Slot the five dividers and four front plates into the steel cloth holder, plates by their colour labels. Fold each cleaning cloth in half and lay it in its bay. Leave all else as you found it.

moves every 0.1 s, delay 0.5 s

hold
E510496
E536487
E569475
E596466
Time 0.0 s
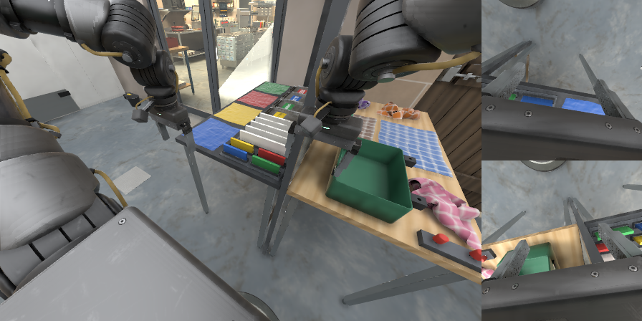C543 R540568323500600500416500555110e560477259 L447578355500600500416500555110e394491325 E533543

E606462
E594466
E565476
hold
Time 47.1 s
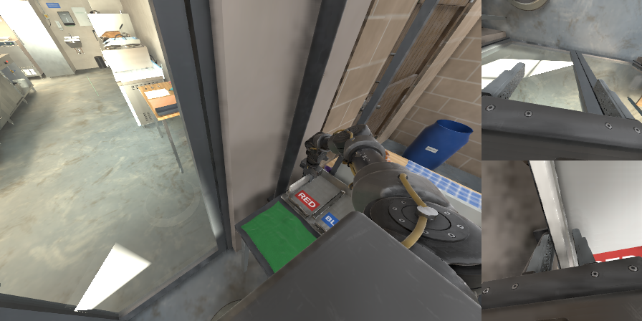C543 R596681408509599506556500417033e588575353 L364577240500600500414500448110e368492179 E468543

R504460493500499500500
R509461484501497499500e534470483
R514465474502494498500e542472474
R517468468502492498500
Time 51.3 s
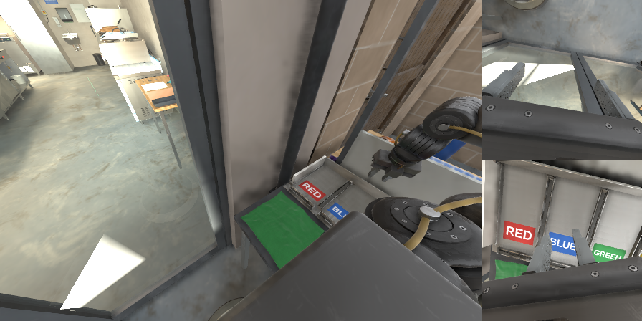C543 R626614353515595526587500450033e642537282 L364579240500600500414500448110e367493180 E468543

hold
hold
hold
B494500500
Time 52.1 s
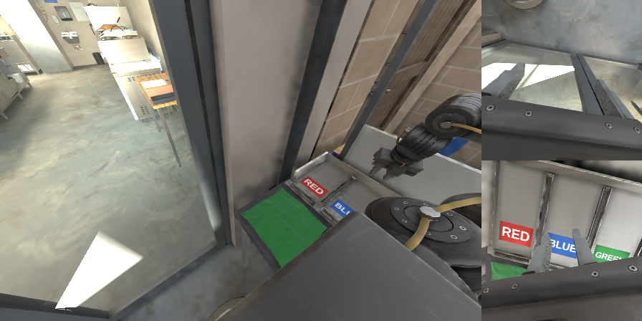C543 R627612353515595526587500450033e642537282 L364578240500600500414500448110e368492179 E468543

B441500498
B444500499
B451500499
B462500500
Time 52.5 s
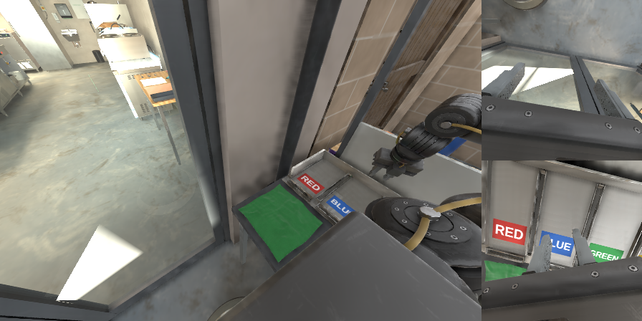C543 R627612352515595526587500450033e643537281 L364578240500600500414500448110e369492178 E468543

B478500500
B492500498
B499500490
B501500476
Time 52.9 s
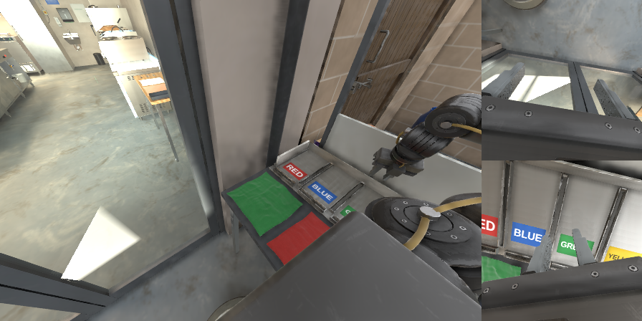C542 R626612353515595526587500450033e642537282 L364577240500600500414500448110e368492180 E468543

L500500502 B500500461
R503500497 B500500447
R504500497 L503498499 B500500438
R502500498 B500500430
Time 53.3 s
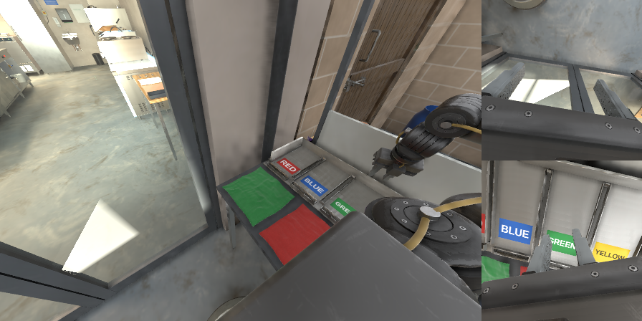C543 R626612353515595526587500451033e642537282 L364577240500600500414500448110e368492180 E468543

B500500428
R499500501 B500500431
B500500436
B500500444
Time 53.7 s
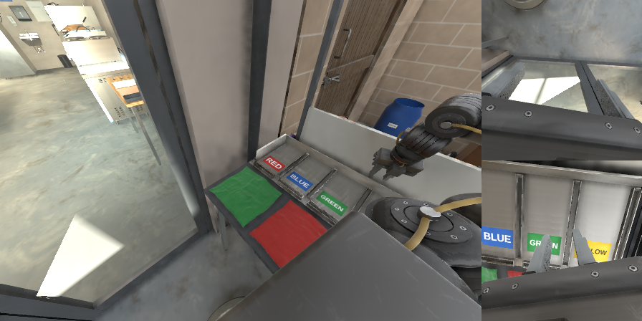C543 R627612353515595526587500450033e642537282 L364577241500600500414500448110e368492180 E468543

B500500456
R499500500 B500500471
R498499501 L499501499 B500500486
R497499501 L498501498
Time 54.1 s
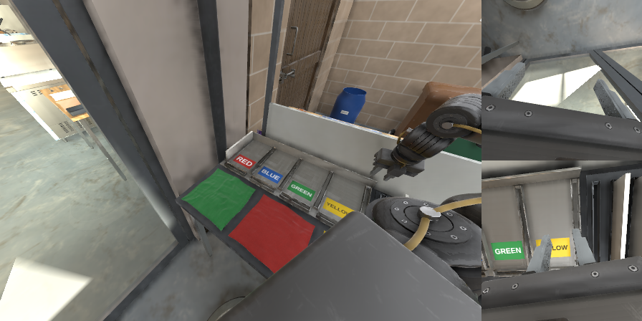C543 R627612352515595526587500450033e643537281 L364578241500600500414500448110e368492180 E468543

hold
hold
hold
hold
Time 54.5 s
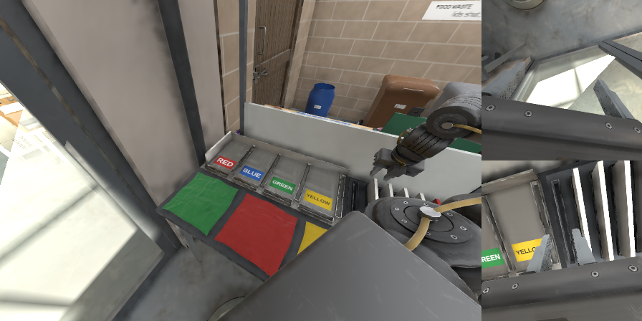C543 R627612353515595526587500451033e642537281 L364577241500600500414500448110e368492180 E468543

hold
hold
R502504499
R506509498e499495498
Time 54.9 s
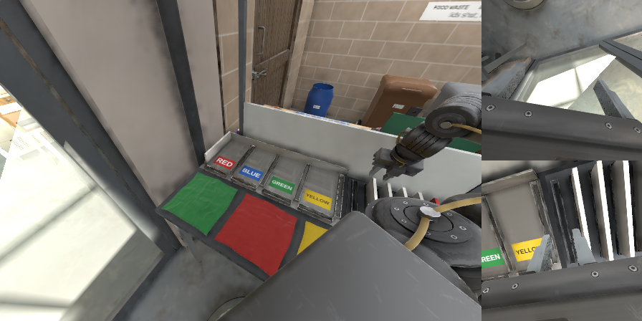C543 R627612353515595526587500450033e642537282 L364578240500600500414500448110e368492179 E468543

R510515497e499492496
R513520496
R517526495500499500500
R520531493
R519534493
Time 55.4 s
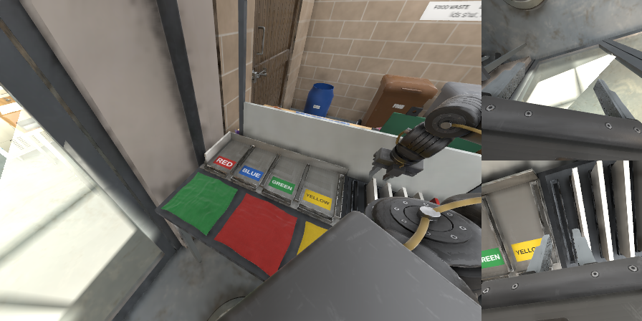C543 R627613353515595526587500451033e642536281 L364578240500600500414500448110e368492179 E468543

R517536494
R510538497
R504538499e501516508
R501534500e501517507
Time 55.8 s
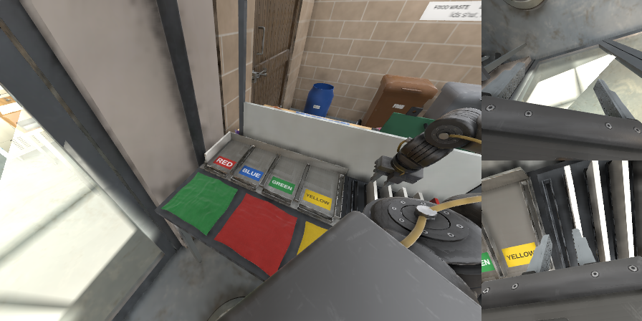C543 R633623351515596526587500451033e643537279 L364578240500600500414500448110e368492179 E468543

R500527500e500512508
R500519499e499506509
R500514499e499504506
Re500503502
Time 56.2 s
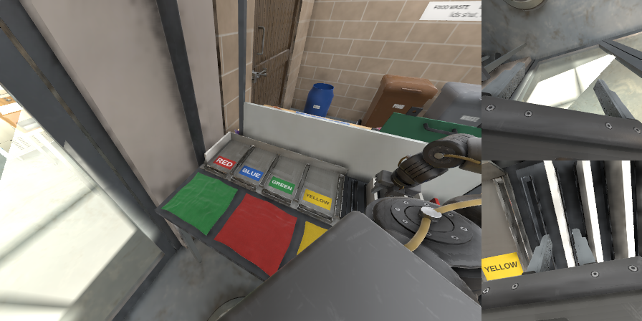C543 R639639349515596526587500451033e643542280 L364578240500600500414500448110e368492179 E468543

hold
R500500500
hold
R499500500500500500466
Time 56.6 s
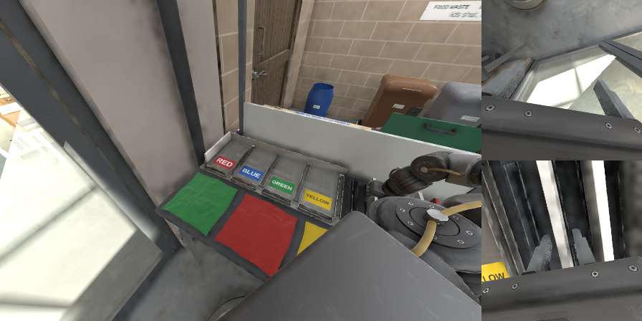C543 R639649349515595526587500451033e643545283 L364577240500600500414500448110e368492179 E468543

hold
hold
hold
hold
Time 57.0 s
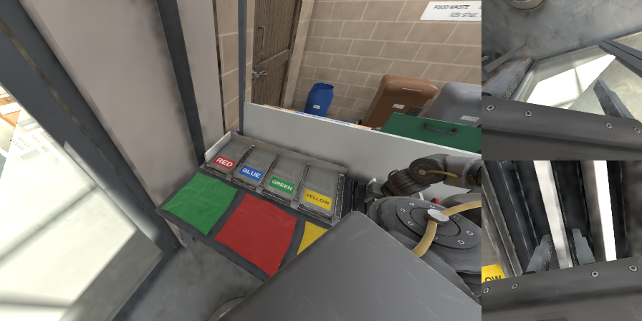C543 R639651349515595526587500451033e643546284 L364577240500600500414500448110e368492179 E468543

hold
hold
hold
R500494500
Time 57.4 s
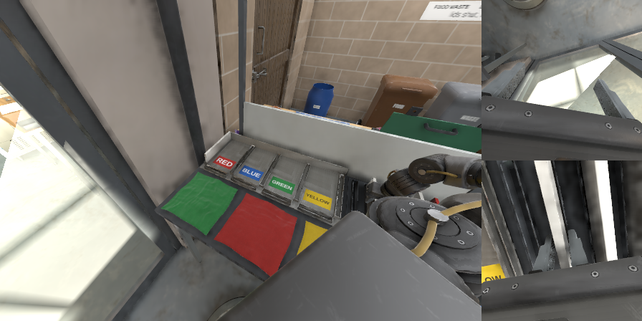C543 R639651349515595526587500451012e643546284 L364577240500600500414500448110e368492179 E468543

R500486500
R500477500
R497470501
R484473508
R471480517e498501516
R460490524
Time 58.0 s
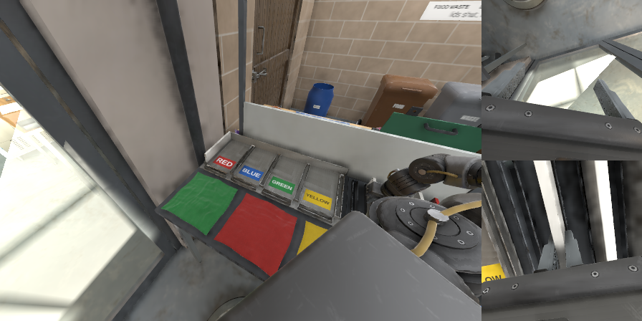C543 R639649349515595526587500451011e643545282 L364577240500600500414500448110e368492179 E468543

R456497527
R454501526
R454500526
R454500525
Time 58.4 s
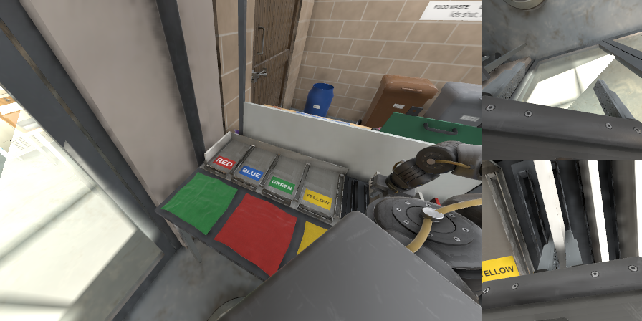C543 R635638351515595526587500451011e643542284 L364577240500600500414500448110e368492180 E468543

R454500525
R454500526
R455499527
R454499526500499500500
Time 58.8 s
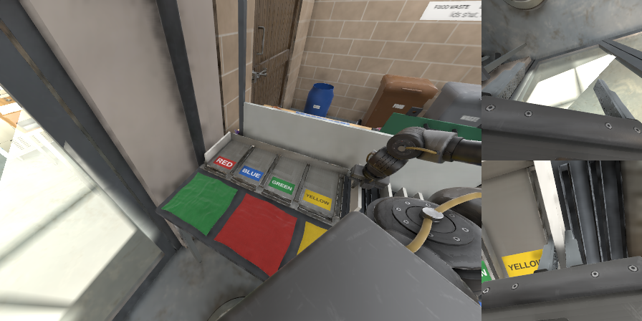C543 R616638362515595526587500451011e638546302 L364578240500600500414500448110e368492179 E468543

R454500526
R454500525
R455499525e463507538
R455500525e461500536
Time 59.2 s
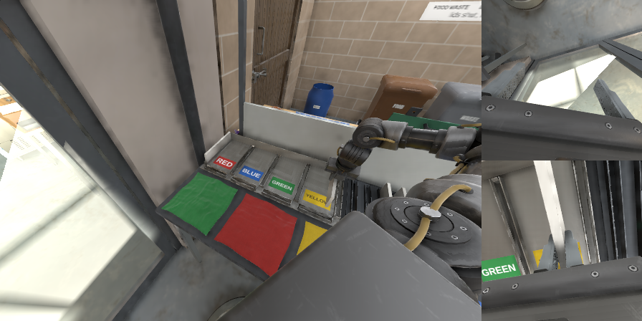C543 R597638373515595526587500451011e629552321 L364578240500600500414500448110e368492179 E468543

R455499526e459495534
R455499525e456489532
R454499526e453484530 Le500500499
R454499526e451482527 Le500500501
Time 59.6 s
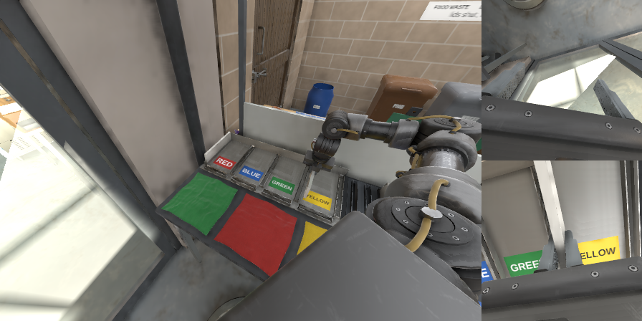C543 R578638384514596526588500452011e614557338 L364578240500600500414500448110e368492179 E468543

R455499526e451486522
R455498526501500500500e450492519
R454499526
R454499525
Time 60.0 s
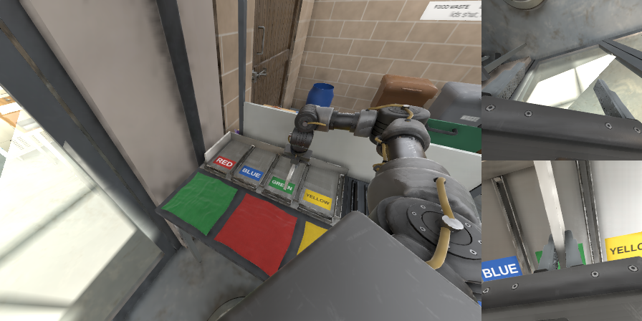C543 R558638396515596526588500452011e595553352 L364577240500600500414500448110e368492179 E468543

R454500525
R455500525
R454499526
R455499525
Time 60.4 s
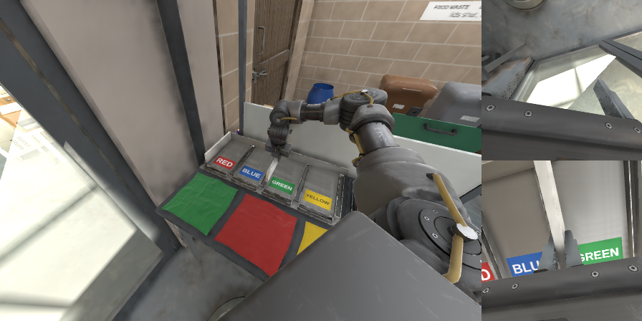C543 R539638407515595526587500451011e574549361 L364578240500600500414500448110e368492179 E468543

R459501523
R468507518
R479513513
R490516506
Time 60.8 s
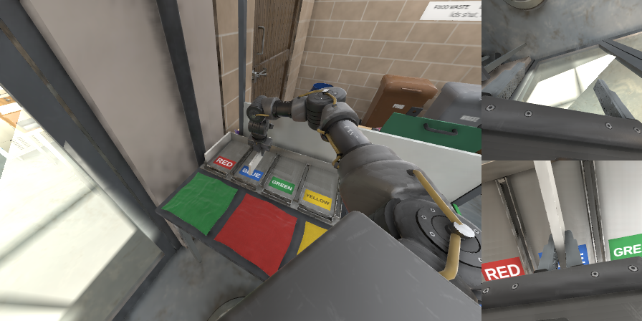C543 R520638418515596526587500451011e549552364 L364578240500600500414500448110e368492179 E468543

R498514502
R502508501
R502503500
hold
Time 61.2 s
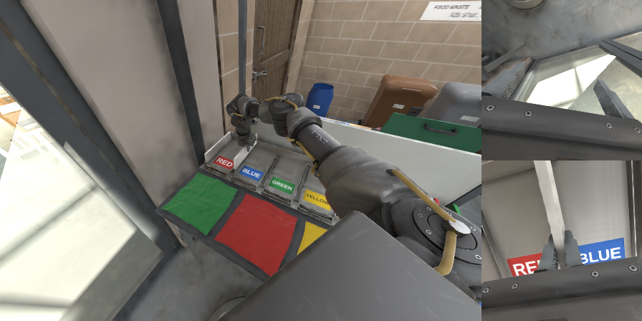C543 R504641427515596526587500451011e525558361 L364578240500600500414500448110e368492179 E468543

hold
R500501500
R501504500
R501506500
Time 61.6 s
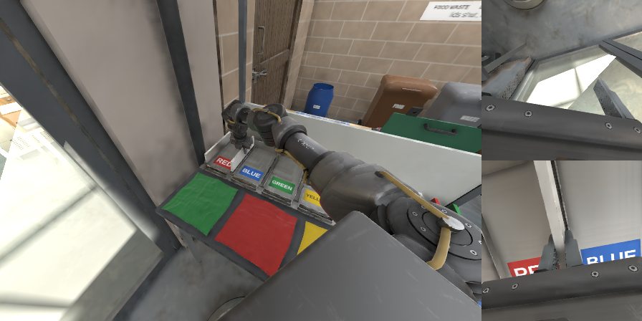C543 R502646428515595526587500451011e521562360 L364578240500600500414500448110e368492179 E468543

R500506500
R500506499
R500506499
R500506500
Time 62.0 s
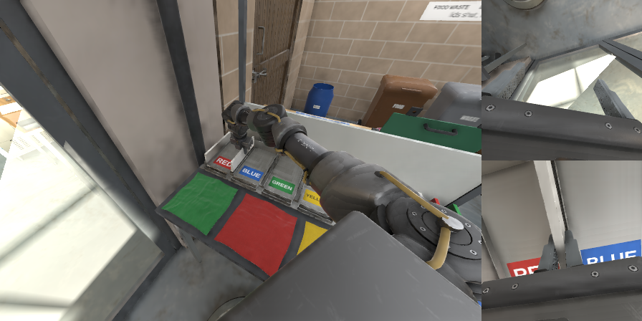C543 R502646428515595526587500452011e521562360 L364578240500600500414500448110e368492179 E468543

R500506500
R500503500
hold
hold
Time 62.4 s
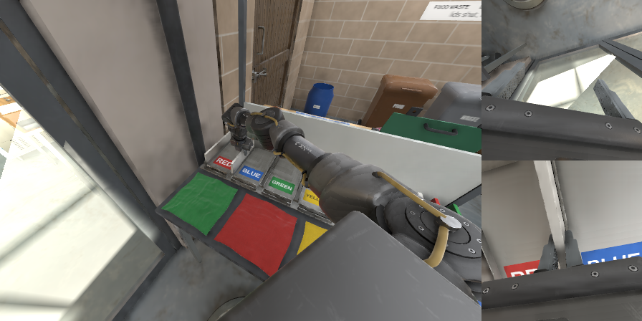C543 R503649428515595526587500452011e520565359 L364578240500600500414500448110e368492179 E468543

R500502500500500500522
hold
hold
hold
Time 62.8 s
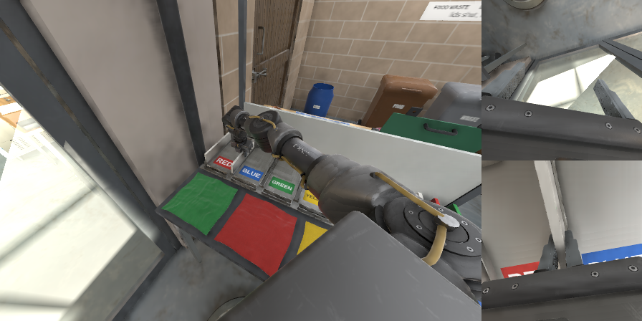C543 R502651428514595526587500452012e519566358 L364578240500600500414500448110e368492179 E468543

hold
hold
R500494500
R500487500
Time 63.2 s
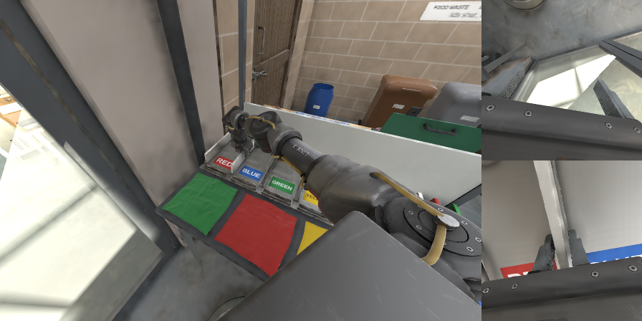C543 R502652428514595526588500452034e519567358 L364578240500600500414500448110e368492179 E468543

R500479501
R501473500
R503466498
R507462496
R519471489
